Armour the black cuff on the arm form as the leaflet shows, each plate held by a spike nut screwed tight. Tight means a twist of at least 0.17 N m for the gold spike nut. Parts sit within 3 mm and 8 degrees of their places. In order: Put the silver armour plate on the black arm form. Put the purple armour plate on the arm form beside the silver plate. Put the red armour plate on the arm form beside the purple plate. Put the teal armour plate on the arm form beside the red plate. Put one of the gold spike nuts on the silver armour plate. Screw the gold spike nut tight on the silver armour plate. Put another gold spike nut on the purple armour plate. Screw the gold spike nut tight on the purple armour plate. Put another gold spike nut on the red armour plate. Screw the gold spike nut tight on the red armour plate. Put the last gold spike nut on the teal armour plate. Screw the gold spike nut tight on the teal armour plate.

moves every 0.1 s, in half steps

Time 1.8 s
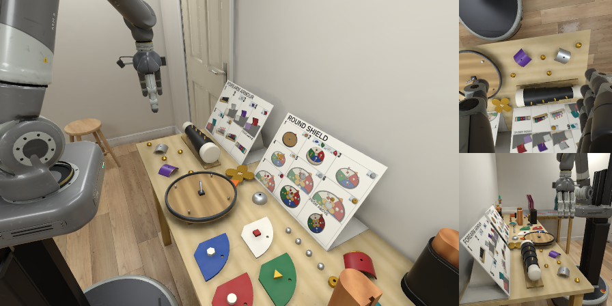C532 R426583487500600500470500596152t500408676i530590678m500590678r470590678e415472398

hold
Ri500503499r500503499
Ri500513494r500513494
Ri500520490r500520490
Ri500528483r500528483
Ri500522485r500522485
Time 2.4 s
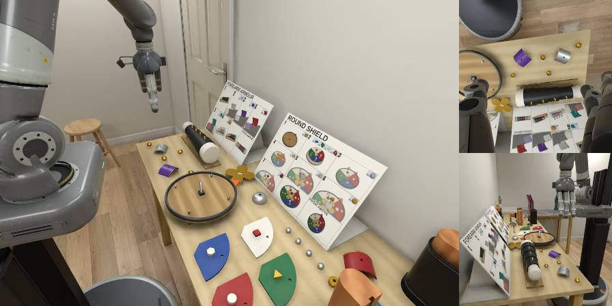C532 R426583487500600500470500596152t500407676i530615665m500590678r470615665e415472398

Ri500512491r500512491
Ri500506495r500506495
Ri500503497r500503497
Rt500501500m500499500
R498520510500504500500t500509500m500491500
R495550526500508500500t500512500m500488500
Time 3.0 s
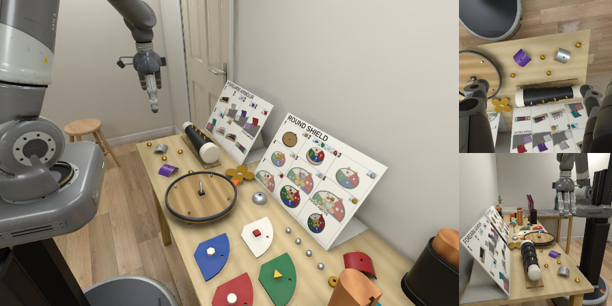C532 R426585488500600500472500596152t500410676i530621660m500587679r470621660e415473400

R491580544500512500500t500511500m500489500
R487600553502514501500t500509499m500490499
R485608557503516499500t500507499m500489499
R485610557503516499500t500507500m500489500
R484610559504516500500t500507500m500488500
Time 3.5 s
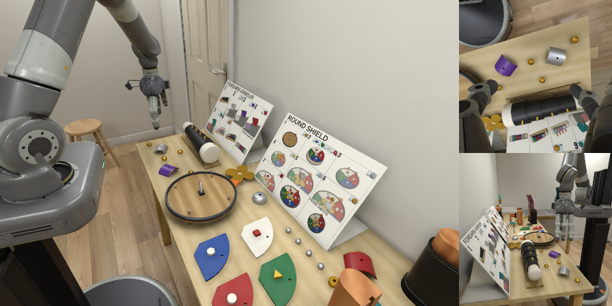C532 R423611502500600499485501599120t500425676i530621660m500568678r470621660e421487421

R484610559504516500500t500507500m500488500
R487600553504516500500t500508500m500488500
R488588547504514500500t500508500m500488500
R490570537504510500500t500509500m500488498
R494550528503508499500t500509500m500488493
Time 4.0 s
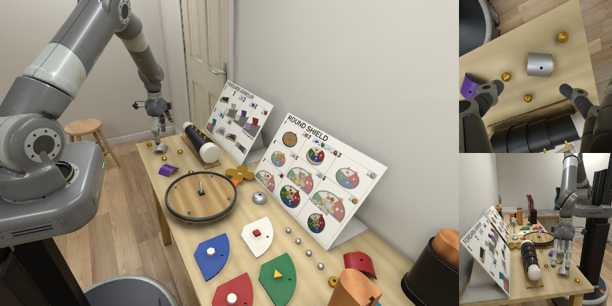C532 R419636515500600500498500600095t500434676i530621660m500552678r470621660e421505439

R497530516t500510499m500488487
R499512506t500510500m500494493
Rt500510500m500497494
Rt500509498
Rt500511491
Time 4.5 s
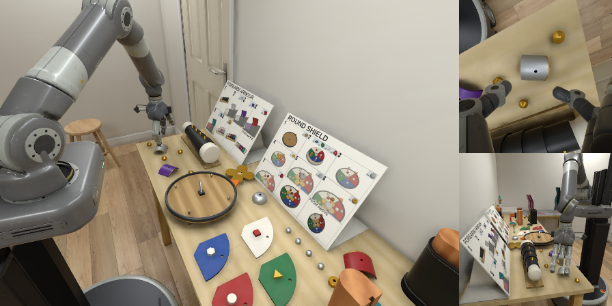C532 R419642518500600501501499600068t500447676i530621660m500538666r470621660e420509442

Rt500512487
Rt500506499i500503497m500495498r500503497
Rt500497504i500504497m500500499r500504497
Rt500500498m500501500
Rt500504496i500503497m500498500r500503497
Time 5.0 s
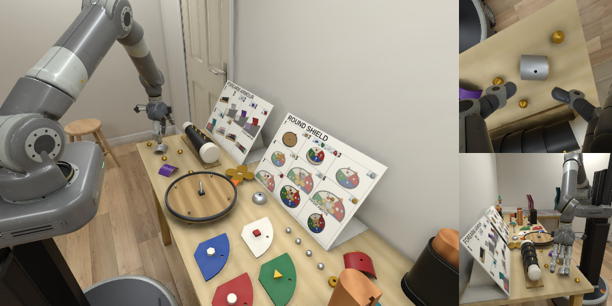C532 R419642518500600501501499600057t500457671i530623659m500537664r470623659e420509442

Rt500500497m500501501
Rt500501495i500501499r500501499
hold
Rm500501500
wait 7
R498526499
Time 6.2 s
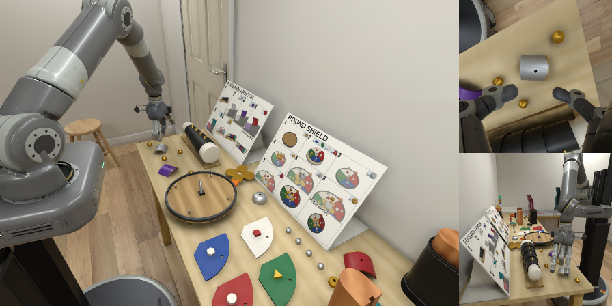C532 R419642518500600501501499600054t500460662i530624657m500537665r470624657e420509442

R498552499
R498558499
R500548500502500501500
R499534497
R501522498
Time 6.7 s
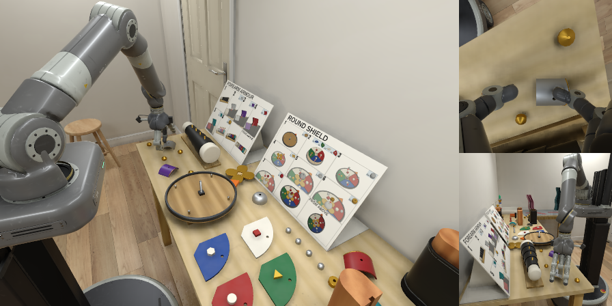C532 R419655518500600502501498600054t500460662i530625657m500537665r470625657e421517446

R500510500
hold
hold
R501468503m500501500
R501436507
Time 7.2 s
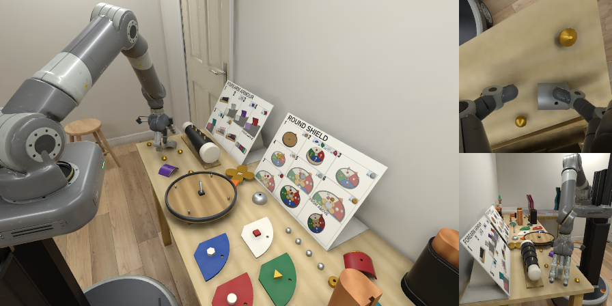C532 R419654518500600502501498600054t500460662i530625657m500537665r470625657e421516446

R506426520500496500500
R511440534500494500500
R515470540498494499500
R515496535498494499500
R508504521
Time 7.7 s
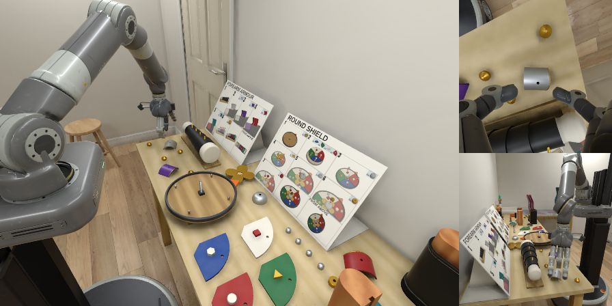C532 R421641526500600502497498600055t500460662i530625657m500538665r470625657e421515445

hold
hold
hold
R501528498
R503554499500498500500
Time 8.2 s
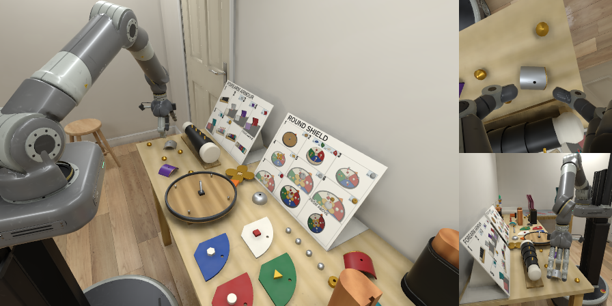C532 R422644527500600502496498600055t500460662i530625657m500538665r470625657e421517446

R503560499
R500548500
R499534497502500501500
R500522500
hold
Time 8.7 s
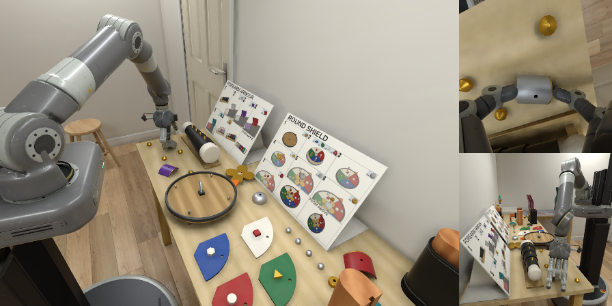C532 R422656527500600502495498600055t500460662i530625657m500538665r470625657e422524449

R500502500
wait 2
Rt500502500m500498500
Rt500504499i500497503m500494499r500497503
Ri500493506r500493506
hold
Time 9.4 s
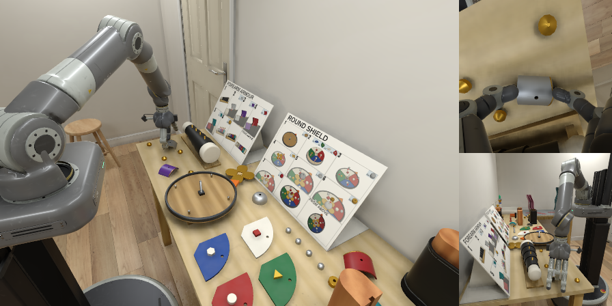C532 R422656527500600502495498600052t500461662i530622659m500536664r470622659e422524449

Rt500503499i500493506r500493506
Ri500493505r500493505
hold
Ri500497502m500496499r500497502
Ri500496503r500496503
Ri500495503m500496498r500495503
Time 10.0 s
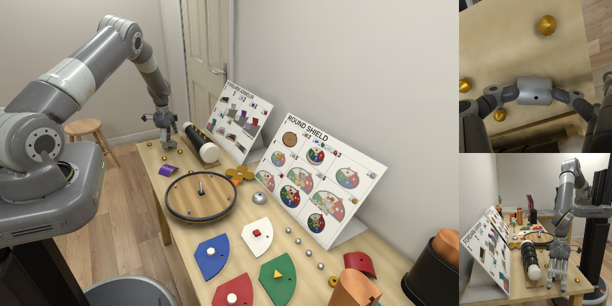C532 R422656527500600502495498600049t500463661i530613667m500535664r470613667e422524449

R501500498i500496502r500496502
R501496498
R500492500t500502499i500498501r500498501
R500490500t500504498i500497502m500495498r500497502
R500486500i500494504m500494498r500494504
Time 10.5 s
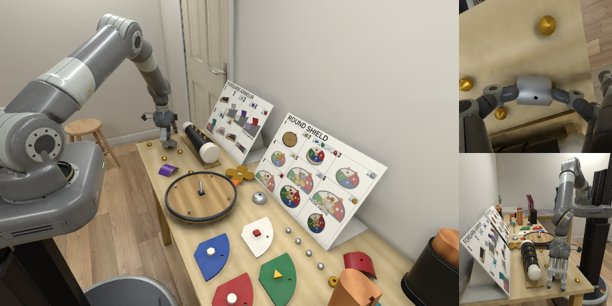C532 R422655527500600502495498600049t500462661i530607670m500535663r470607670e422523449

R500478500i500492504r500492504
R502462501
R505444502500498500500i500495503r500495503
R516424503500494500500i500496502r500496502
R530408507500490500500
